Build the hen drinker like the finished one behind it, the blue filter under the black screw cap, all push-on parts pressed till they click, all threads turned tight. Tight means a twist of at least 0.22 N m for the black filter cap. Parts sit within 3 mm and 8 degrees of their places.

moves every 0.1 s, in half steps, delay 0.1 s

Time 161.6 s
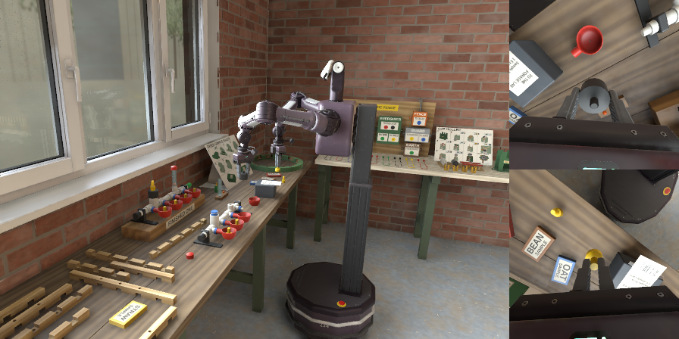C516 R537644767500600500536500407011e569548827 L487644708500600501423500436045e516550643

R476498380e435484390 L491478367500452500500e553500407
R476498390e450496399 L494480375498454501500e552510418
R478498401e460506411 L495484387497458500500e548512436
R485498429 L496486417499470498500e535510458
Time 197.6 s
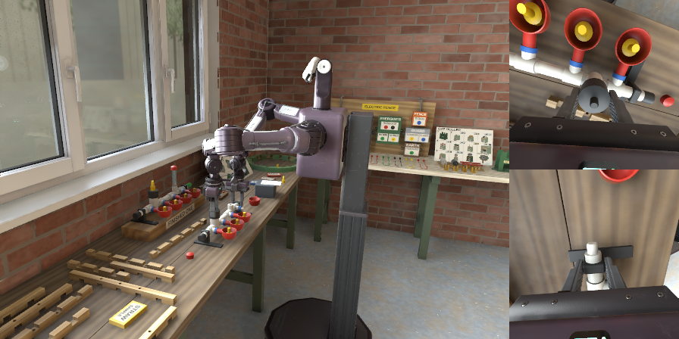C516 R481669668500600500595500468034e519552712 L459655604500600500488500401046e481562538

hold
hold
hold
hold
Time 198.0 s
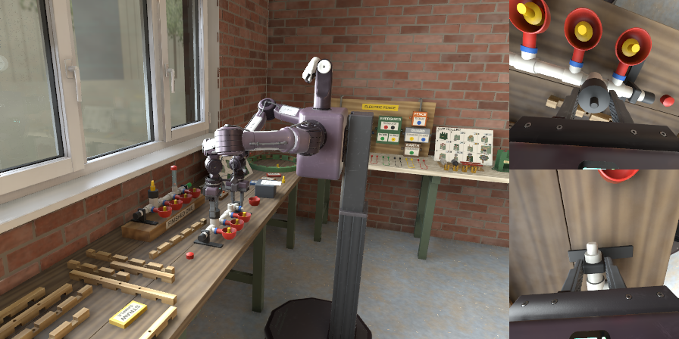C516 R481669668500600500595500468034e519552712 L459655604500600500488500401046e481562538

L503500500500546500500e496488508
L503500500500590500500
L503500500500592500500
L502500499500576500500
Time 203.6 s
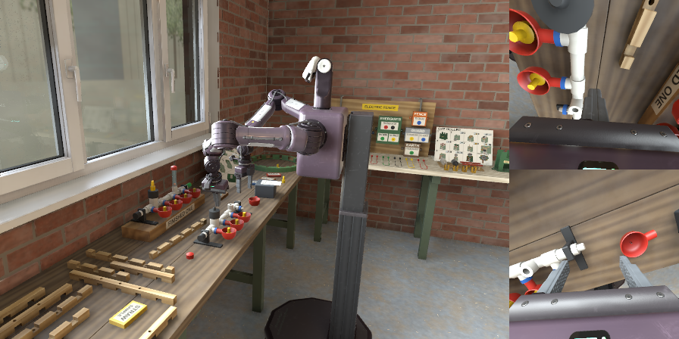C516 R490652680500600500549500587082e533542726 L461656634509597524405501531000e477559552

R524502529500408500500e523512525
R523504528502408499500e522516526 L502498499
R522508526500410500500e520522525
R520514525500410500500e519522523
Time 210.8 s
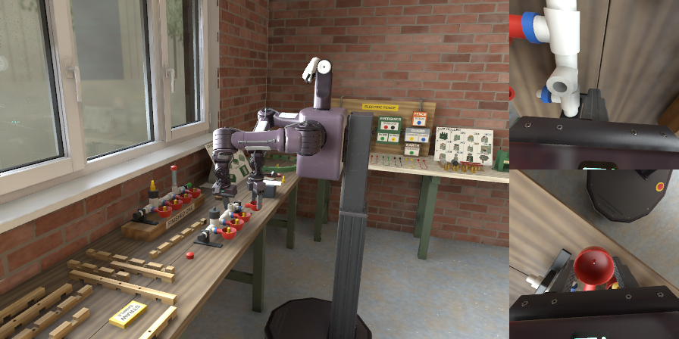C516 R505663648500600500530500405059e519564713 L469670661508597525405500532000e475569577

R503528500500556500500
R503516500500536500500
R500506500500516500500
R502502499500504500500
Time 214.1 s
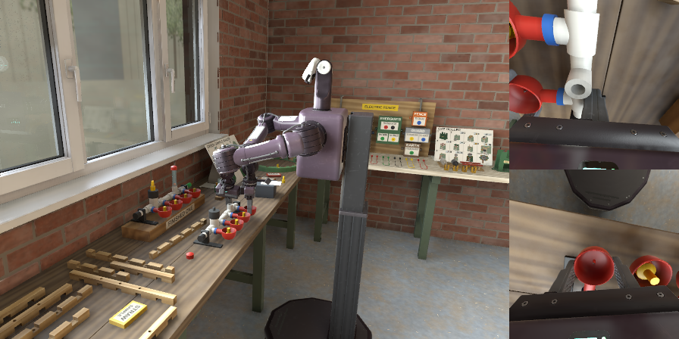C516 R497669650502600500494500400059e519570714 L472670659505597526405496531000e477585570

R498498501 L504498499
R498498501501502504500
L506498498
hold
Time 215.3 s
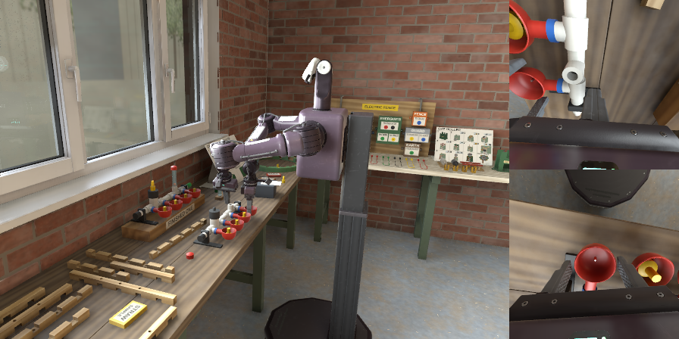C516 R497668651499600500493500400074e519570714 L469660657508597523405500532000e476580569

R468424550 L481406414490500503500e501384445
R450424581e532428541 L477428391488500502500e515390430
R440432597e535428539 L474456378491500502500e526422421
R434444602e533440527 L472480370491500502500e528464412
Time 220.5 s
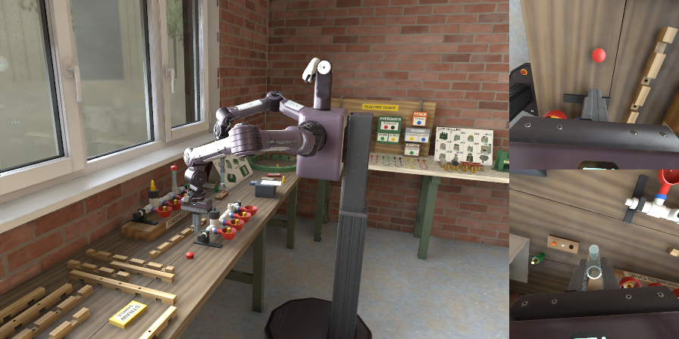C516 R462631692500600500503500400021e528540719 L447657567500600500405500532000e494557519

R536494387499488498500e480480457
R536502387499488498500e474492454
R536506390500490500500e472502453
R532510398498490501500e472508453
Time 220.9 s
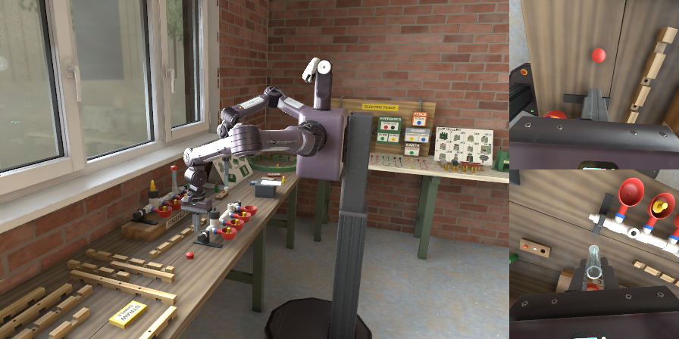C516 R468630669500600500511500401021e525537712 L447657567500600500405500532000e494557519

R530512410498490501500e474510454
R523510434e481508461
R515504459499496498500
R509500482
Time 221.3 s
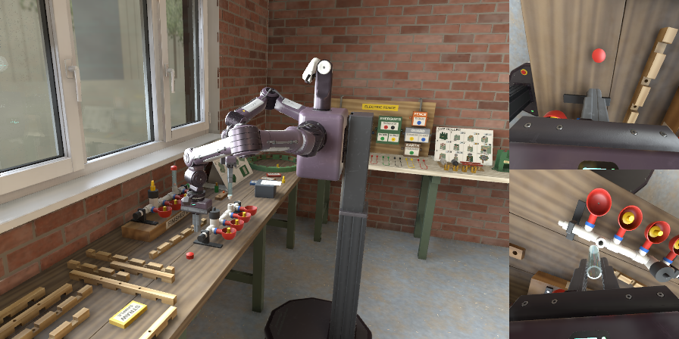C516 R474632649500600501517501402021e520538703 L447657567500600500405500532000e494557519

R505500496
hold
hold
R503512500
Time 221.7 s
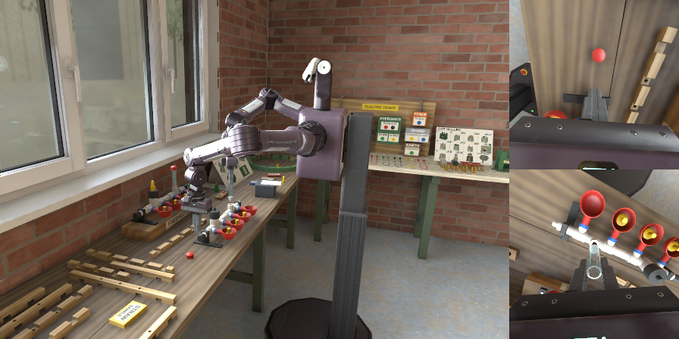C516 R474633647501600500519500402021e519538701 L447657567500600500405500532000e494557519

R504526499500500503500
R503528500
R501520502
R503510500
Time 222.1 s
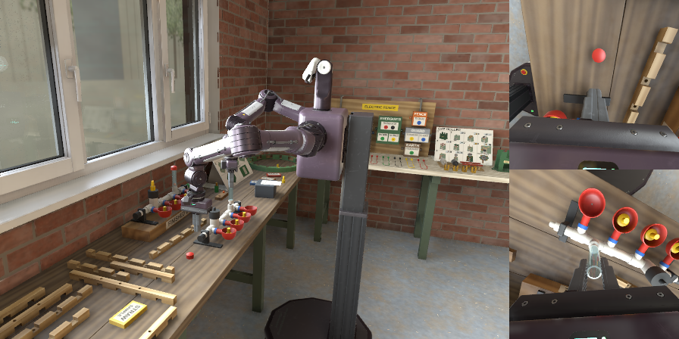C516 R474637646500600500519500402021e518541701 L447657567500600500405500532000e494557519

hold
hold
hold
R503508503
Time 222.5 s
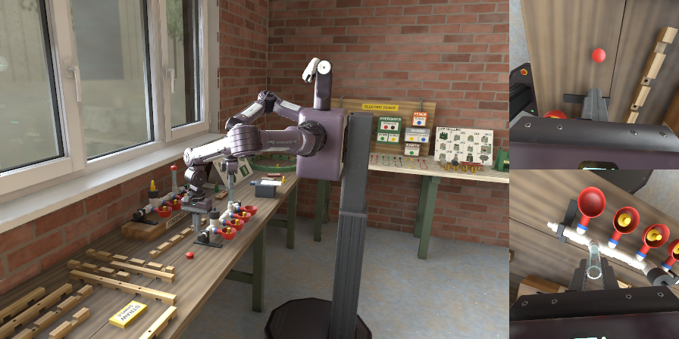C516 R474639646499600500519500402021e517542701 L447657567500600500405500532000e494557519

R503518503
R503520500
R503518500
R503520500
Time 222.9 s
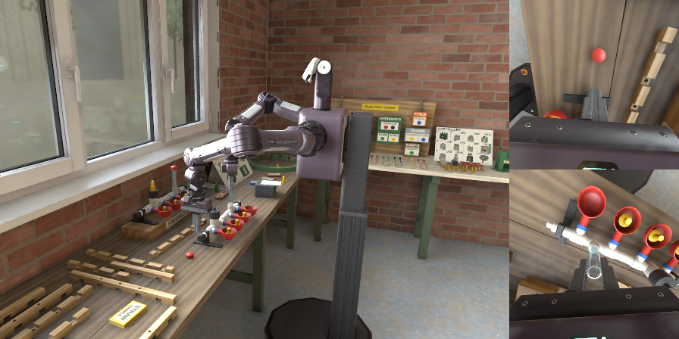C516 R474641646500600500519500402021e517543701 L447656567500600500405500532000e494557519

hold
hold
hold
hold
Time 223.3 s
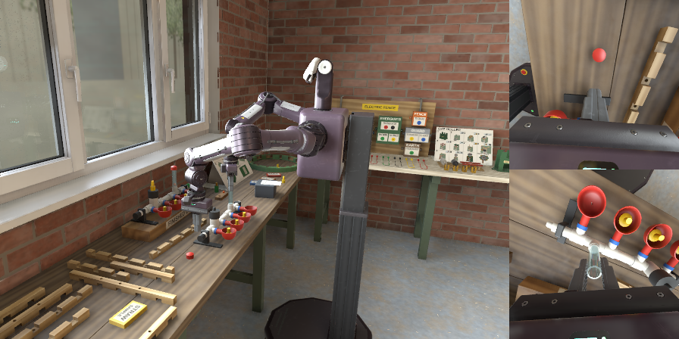C516 R474641646500600500518500402021e517544701 L447657567500600500405500533000e494557519

hold
hold
hold
hold
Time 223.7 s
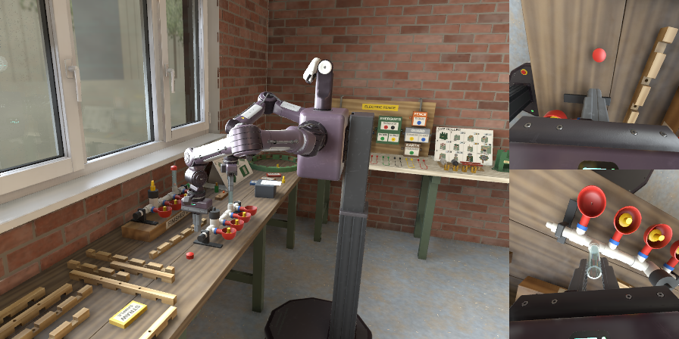C516 R474641646500600500518500402021e517544701 L447657567500600500405500532000e494557519

hold
hold
hold
hold
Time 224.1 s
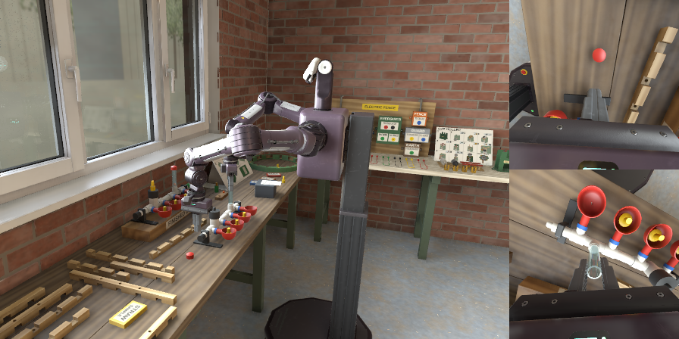C516 R474641646500600500518500402021e517544701 L447657567500600500405500532000e494557519

hold
hold
hold
hold
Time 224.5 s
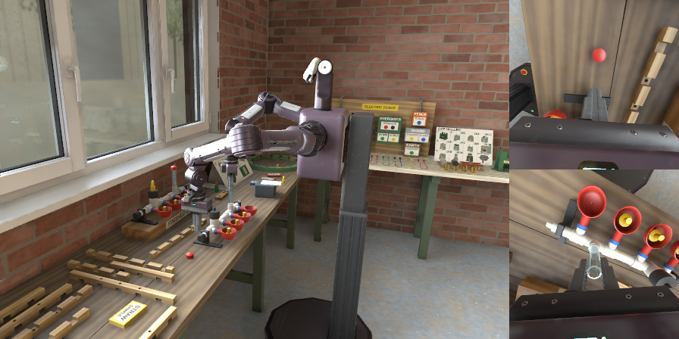C516 R474641646500600500518500402021e517544701 L447657567500600500405500532000e494557519

hold
hold
hold
hold
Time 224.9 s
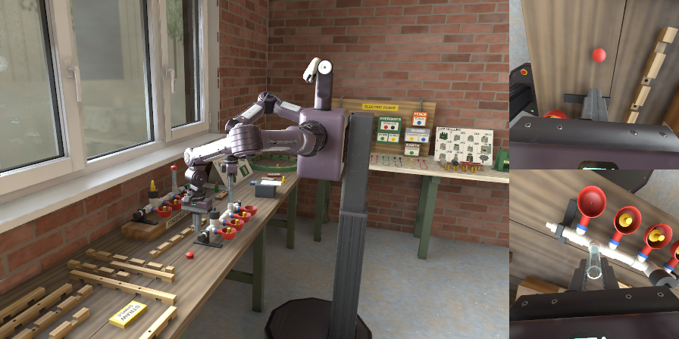C516 R474641646500600500518500402021e517544701 L447656567500600500405500532000e494557519

hold
hold
hold
hold
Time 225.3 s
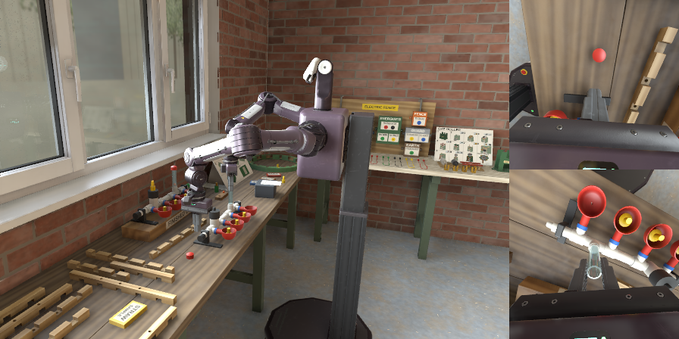C516 R474641646500600500518500402021e517544701 L447656567500600500405500532000e494557519

hold
hold
hold
hold
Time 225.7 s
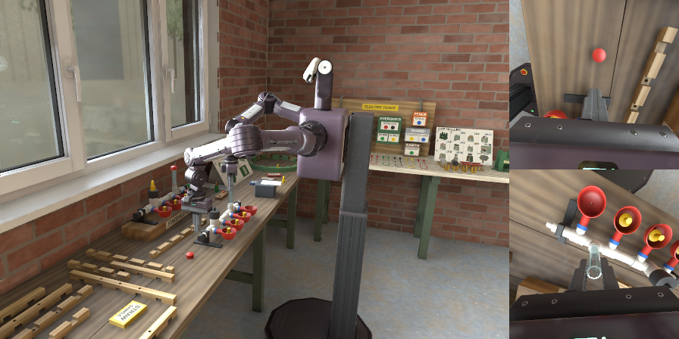C516 R474641646500600500518500402021e517544701 L447656567500600500405500532000e494557519

hold
R504516502
R504508502
R504502502500500500520
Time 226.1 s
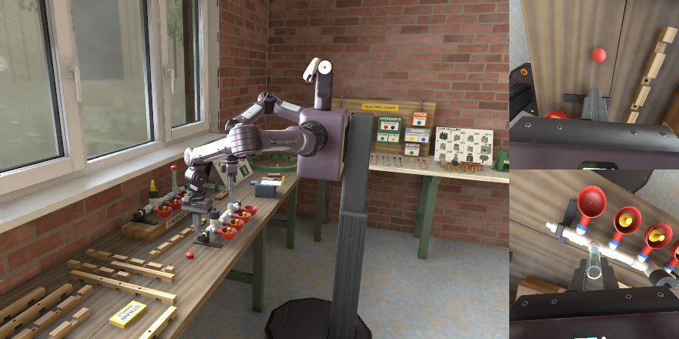C516 R474641646500600500518500402021e517544701 L447657567500600500405500532000e494557519

R504500502
hold
hold
hold
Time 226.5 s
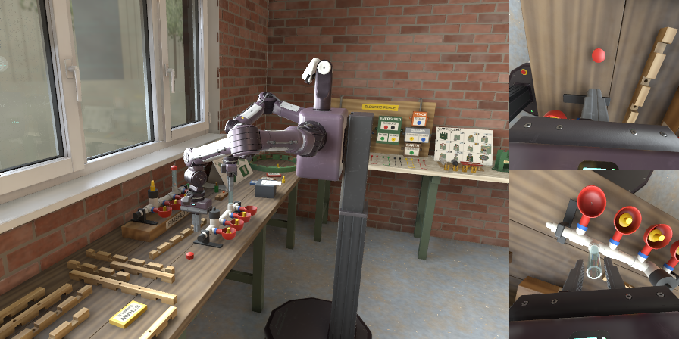C516 R474641646500600500518500402041e517544701 L447657567500600500405500532000e494557519

hold
R503492500
R501466502
R501438507500500500492e514464501
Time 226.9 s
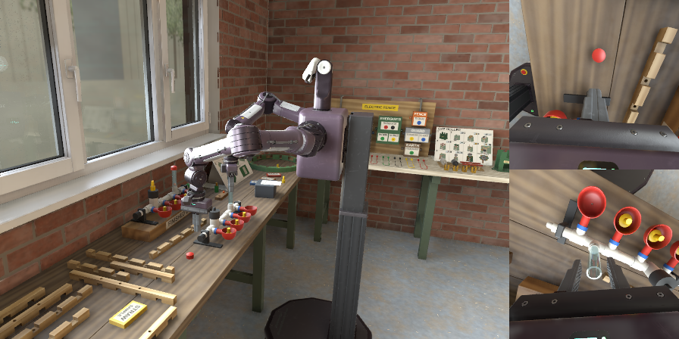C516 R474640646500600500518500402041e517543701 L447657567500600500405500532000e494557519

R498434538
R492448575
R483472605
R477492626e532494554
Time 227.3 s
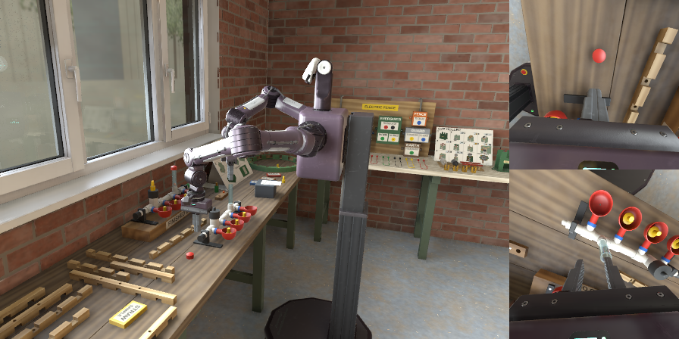C516 R473628654500600500519500402033e522536707 L447657567500600500405500532000e494557519

R477502631e531498550
R480502629e529502544
R480510626e522510536
R480522626e515516527
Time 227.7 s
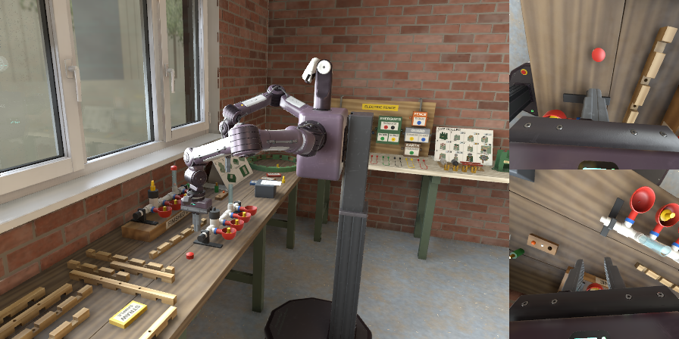C516 R468627683500600500519500402033e530535719 L446657568500600500405500533000e494557519

R482544619e504526520
R481562612e494542518
R483582598e484566516
R486596587e483582514
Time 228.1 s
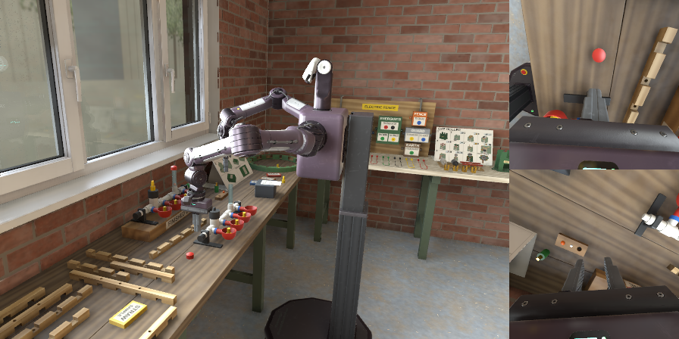C516 R463636709500600500519500402033e533541725 L447656567500600500405500532000e494557519

R489596574e482586507
R492588562e482576497
R496568545e483556488
R497542528
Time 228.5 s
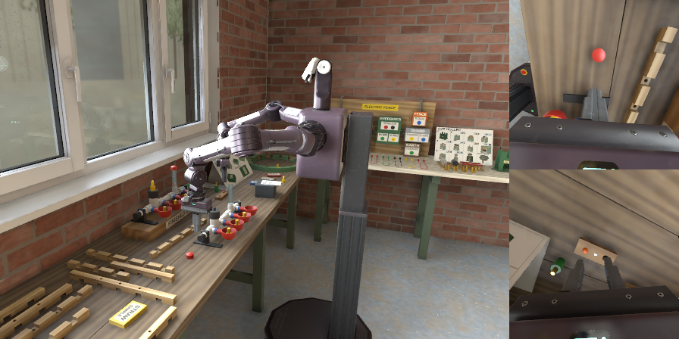C516 R460657727500600500518500402033e530558727 L447657568500600500405500532000e494557519

R500518513
R503504503
hold
hold
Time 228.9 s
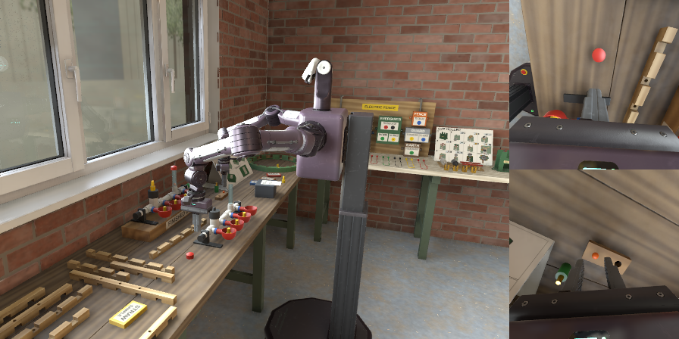C516 R460663731500600500518500402033e529562727 L447657567500600500405500532000e495557519

hold
hold
R502498499
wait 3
R500522497
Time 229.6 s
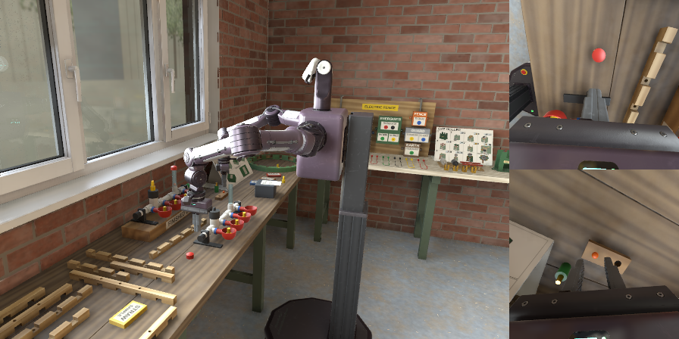C516 R460663731500600500518500402033e529562727 L447657567500600500405500532000e495557519

R500544497
R502546499
R500532500
R503518500
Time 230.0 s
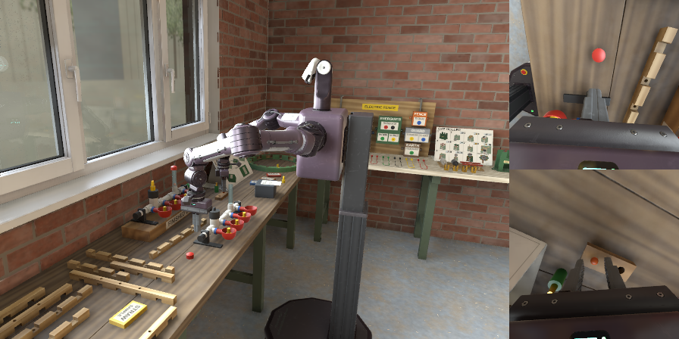C516 R459672730500600500518500402033e527567725 L447657567500600500405500532000e495557519

R504506499500500500468
R506502501
hold
R503500500
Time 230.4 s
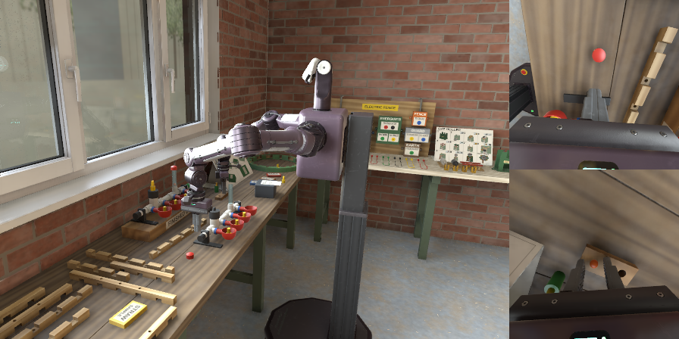C516 R459673730500600500519500402023e526569724 L447657567500600500405500532000e495557519

hold
hold
hold
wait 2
R503468495
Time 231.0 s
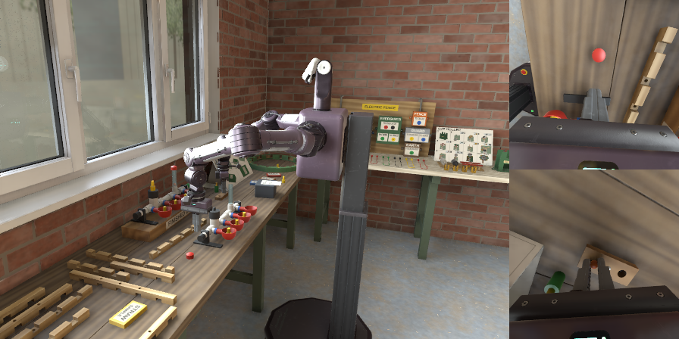C516 R459674730500600500518500402011e526569724 L447657567500600500405500532000e494557519

R506434485
R510408465
R516396445e512440508
R517390436e513434503
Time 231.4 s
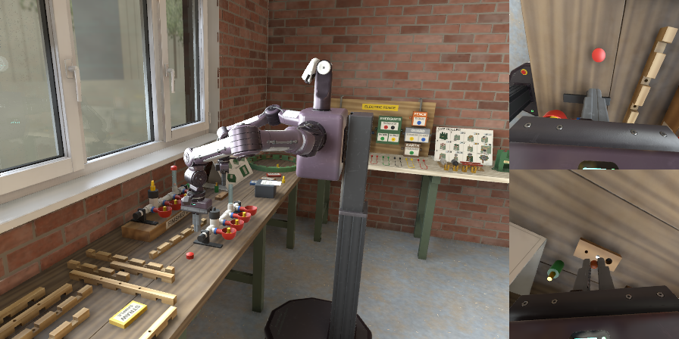C516 R460658724500600500519500402011e529561727 L447657568500600500405500532000e495557519

R516390432
R517396426e505444488
R519406417e501436476
R522426401e493438464
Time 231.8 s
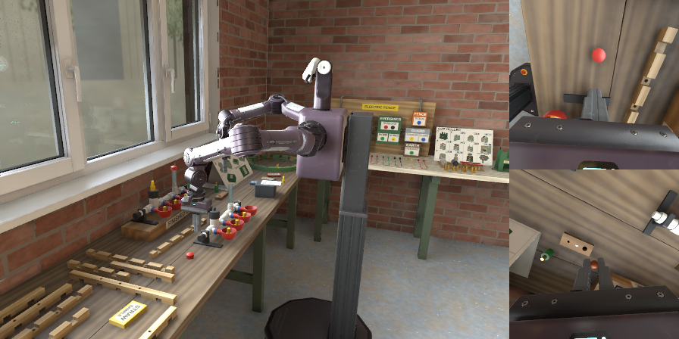C516 R463635708499600500518500402011e533547728 L447657567500600500405500532000e494557519

R525450386e487452459
R525476377e480466454
R526496375e470484452
R527508376e465500451
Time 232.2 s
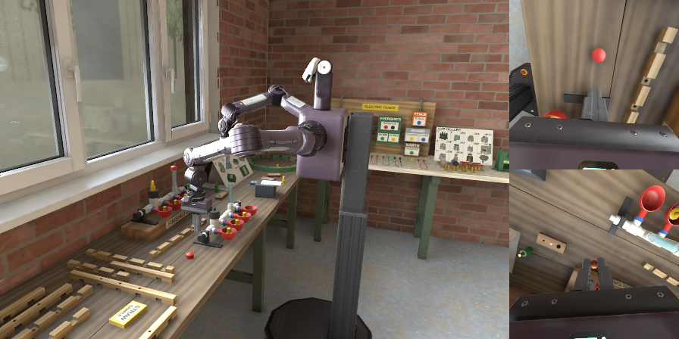C516 R467626683500600501518501402011e531535720 L447657567500600500405500532000e494557519

R528512378e464506447
R526514385
R524514397
R518512422
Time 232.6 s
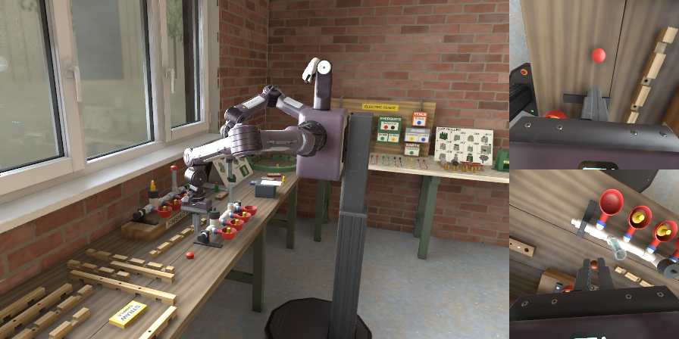C516 R472628656500600500518500402011e523536708 L447657567500600500405500532000e494557519

R512506451
R506502479
R505500496
hold
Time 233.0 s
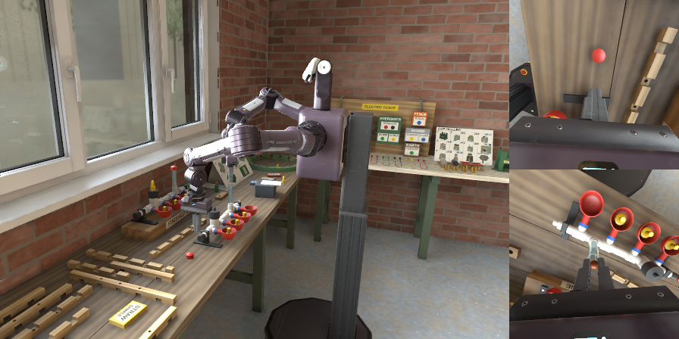C516 R474630646500600500518500402011e519538701 L447657567500600500405500532000e494557519

hold
hold
hold
R503498503
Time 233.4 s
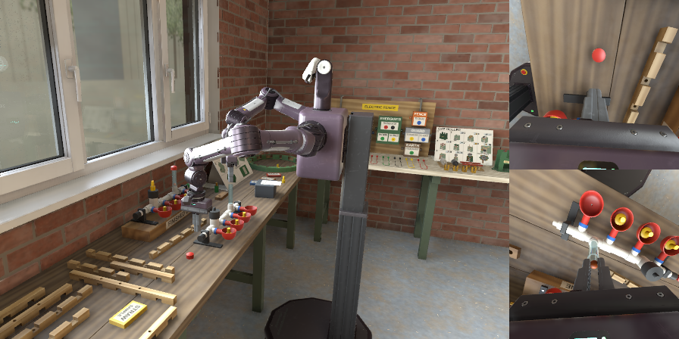C516 R474630646500600500518500402011e519538701 L447657567500600500405500532000e494557519

hold
hold
hold
R503514503
R503528503
